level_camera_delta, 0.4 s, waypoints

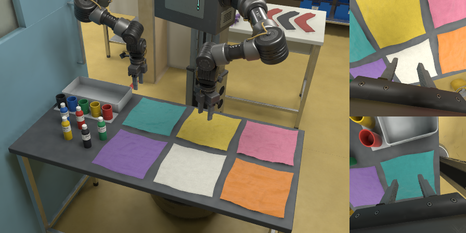R -164 971 1529, 0 100 0, 34 0 94, 51. L 141 936 1249, 0 100 0, 59 0 -81, 50. Base. Camera 1142, 1 61 80, 100 -1 0

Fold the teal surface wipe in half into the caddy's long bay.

R500499500500500500500 L424517614500556500500
